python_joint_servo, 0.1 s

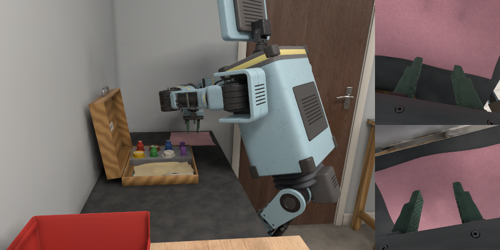R joints 105 22 -90 63 -96 84 -94, 621 -173 879, 0 0 -100, -70 -71 0, 44. L joints 104 3 -91 77 81 -86 30, 494 -48 876, 0 0 -100, -70 -71 0, 43. Torso joints 434. Base. Camera -426 1059 1332, 63 -72 -28, -75 -66 0
right.servo_j([1.837, 0.389, -1.564, 1.099, -1.669, 1.468, -1.649])
right.gripper.move(0.044)
left.servo_j([1.809, 0.053, -1.591, 1.349, 1.407, -1.505, 0.521])
left.gripper.move(0.043)
torso.move(0.434)
base.move(0.000, 0.000, 0.000)

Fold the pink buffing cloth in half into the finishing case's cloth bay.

right.servo_j([1.816, 0.375, -1.576, 1.076, -1.686, 1.448, -1.654])
left.servo_j([1.786, 0.047, -1.602, 1.330, 1.388, -1.486, 0.512])
